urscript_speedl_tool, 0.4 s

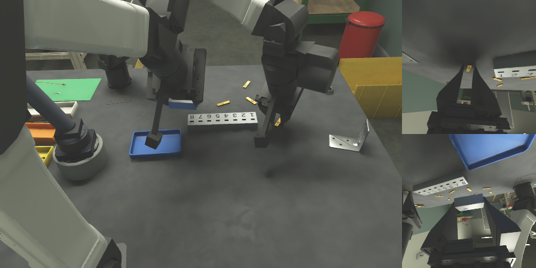R -61 369 497, 11 73 67, -99 1 15, 60. L 152 444 511, 28 87 41, -83 -1 56, 22. Camera 458, -4 68 73, 100 5 0

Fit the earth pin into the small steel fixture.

speedl(in_tool([0.000, 0.000, 0.000, 0.00, 0.00, 0.00]), a=5) # right
rq_move(86) # right
speedl(in_tool([0.000, -0.002, 0.001, 0.01, 0.00, -0.01]), a=5) # left
rq_move(249) # left
